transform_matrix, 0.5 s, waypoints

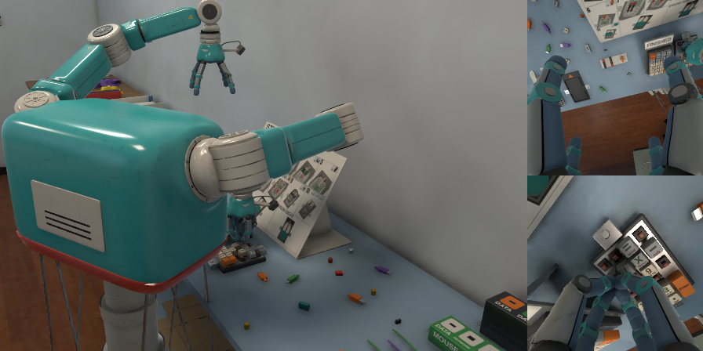R 342 -85 48, 1 0 -100, -89 46 -1, 1, tips 0 -7 122, 7 0 122, 0 7 122, -7 0 122. L 514 128 406, 0 0 -100, 0 -100 0, 126, tips 0 73 123, 73 0 123, 0 -73 123, -73 0 123. Base. Camera -659 -743 702, 80 47 -37, 51 -86 1
right matrix: -0.461 -0.887 0.006 0.342 -0.887 0.461 -0.003 -0.085 0.000 -0.007 -1.000 0.048; gripper: 0.001; thumb: 0.000 -0.007 0.122; index: 0.007 0.000 0.122; middle: 0.000 0.007 0.122; ring: -0.007 0.000 0.122
left matrix: 1.000 0.000 -0.002 0.514 0.000 -1.000 -0.001 0.128 -0.002 0.001 -1.000 0.406; gripper: 0.126; thumb: 0.000 0.073 0.123; index: 0.073 0.000 0.123; middle: 0.000 -0.073 0.123; ring: -0.073 0.000 0.123
base: 0.000 0.000 0.000

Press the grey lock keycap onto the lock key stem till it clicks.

right matrix: -0.484 -0.875 0.007 0.342 -0.875 0.484 -0.003 -0.085 -0.001 -0.007 -1.000 0.038; gripper: 0.004; thumb: 0.000 -0.008 0.123; index: 0.008 0.000 0.123; middle: 0.000 0.009 0.123; ring: -0.008 0.000 0.123
left matrix: 1.000 0.000 -0.001 0.514 0.000 -1.000 -0.001 0.128 -0.001 0.001 -1.000 0.406
